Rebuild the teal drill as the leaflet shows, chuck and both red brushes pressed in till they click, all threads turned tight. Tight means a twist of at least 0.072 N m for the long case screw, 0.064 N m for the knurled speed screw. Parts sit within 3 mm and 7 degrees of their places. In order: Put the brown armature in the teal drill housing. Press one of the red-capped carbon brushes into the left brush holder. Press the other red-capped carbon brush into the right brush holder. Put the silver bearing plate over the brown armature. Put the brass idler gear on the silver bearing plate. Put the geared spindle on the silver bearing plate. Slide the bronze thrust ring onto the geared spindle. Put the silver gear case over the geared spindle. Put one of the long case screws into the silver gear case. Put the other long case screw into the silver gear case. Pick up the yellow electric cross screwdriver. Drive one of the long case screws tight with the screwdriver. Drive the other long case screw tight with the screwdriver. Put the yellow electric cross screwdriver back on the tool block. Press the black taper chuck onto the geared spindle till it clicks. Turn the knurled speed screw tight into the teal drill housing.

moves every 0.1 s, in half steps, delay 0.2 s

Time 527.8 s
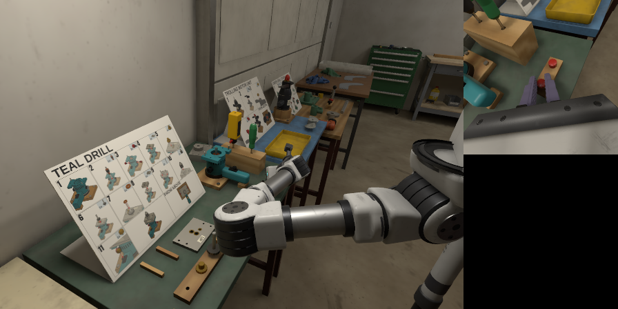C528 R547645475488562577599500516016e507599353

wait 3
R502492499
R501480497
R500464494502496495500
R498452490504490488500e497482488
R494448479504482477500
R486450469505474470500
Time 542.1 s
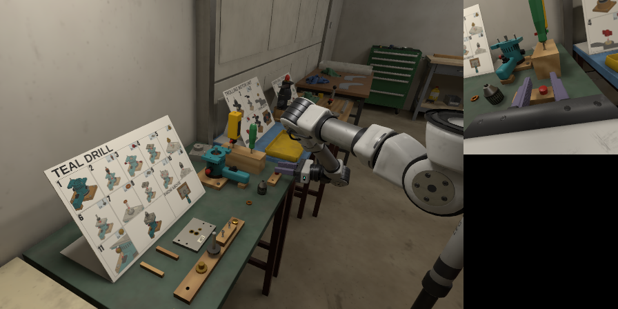C528 R552640485410512542542500591037e550567428

R500510500
hold
hold
R500500500500500500463
hold
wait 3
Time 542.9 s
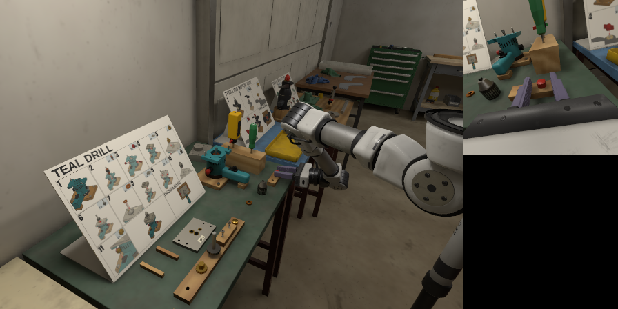C528 R552644485410513541542500591037e551571429

hold
hold
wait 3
R500490500
R500478500
R499462503495504498500
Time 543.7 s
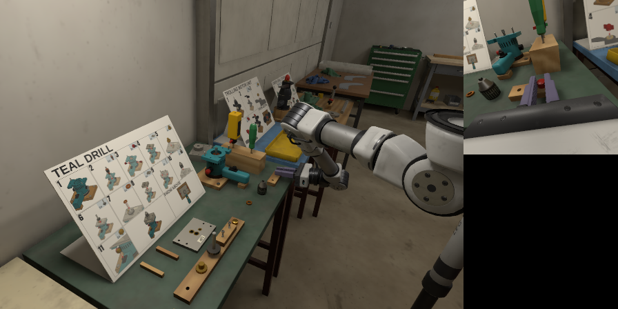C528 R552644485410513541542500591016e551571429

R495448504490508495500
R490440506477516492500
R487438510468524489500
R483440511462530485500e459386450
R480442510459532484500e447396431
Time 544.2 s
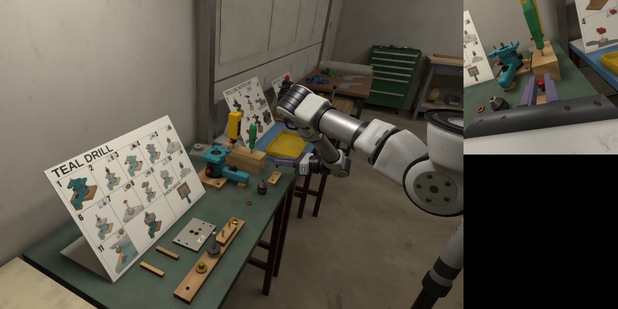C528 R551631486415522547550509586016e546558426

R478444509457534485500e428430410
R476446510457534483500e419464399
R472448511457534483500e423484397
R468448511457534485500e433502406
R465450509457534485500e450504421
